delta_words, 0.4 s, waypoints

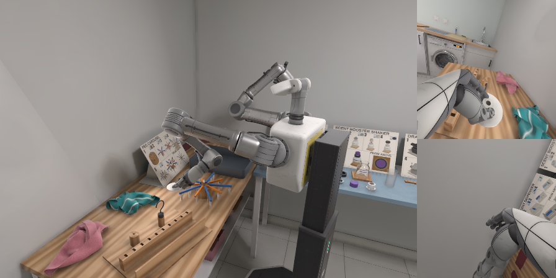R 420 240 1798, -57 -8 82, 73 42 55, 104, tips 9 -10 133, 25 112 135, 7 113 135, -11 113 131. L -165 702 1173, -76 62 19, 25 1 97, 12, tips 16 -32 134, 16 -73 135, 7 -48 68, -11 -46 60. Base. Camera 893, 0 36 93, 100 0 0

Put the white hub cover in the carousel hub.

R right 1 away 1 tipaway 0t500500500i500500500 L right 97 down 2 away 128 cw 8 close 12t500488496i502513497m500500500r500500500 B500500500
